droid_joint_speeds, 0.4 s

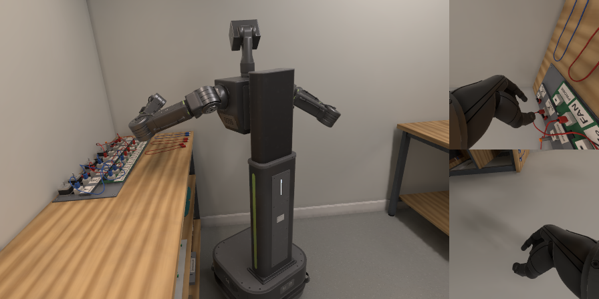R joints -49 38 61 133 68 -48 -58, 344 -496 138, 51 -52 -68, 78 61 12, 17, tips 13 19 104, 13 60 105, 5 36 62, -8 34 55, -18 33 50. L joints 49 58 -45 110 24 -72 10, 596 346 159, 34 57 -75, -92 37 -14, 14, tips 13 -21 104, 13 -58 105, 5 -36 62, -9 -34 56, -18 -33 50. Torso joints 687. Base. Camera -917 776 526, 78 -51 -36, -56 -83 -6

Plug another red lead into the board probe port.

[0.00, 0.00, 0.00, 0.00, 0.00, 0.00, 0.00, 0.80, 0.000, 0.000, 0.000, 0.000, 0.000, 0.000, 0.000, 0.000, 0.000, 0.000, 0.000, 0.000, 0.000, 0.000, 0.000, -0.17, 0.10, 0.21, 0.11, 0.52, 0.03, 0.30, 0.83, 0.000, 0.000, 0.000, 0.000, 0.000, 0.000, 0.000, 0.000, 0.000, 0.000, 0.000, 0.000, 0.000, 0.000, 0.000, 0.000, 0.000, 0.000, 0.000]
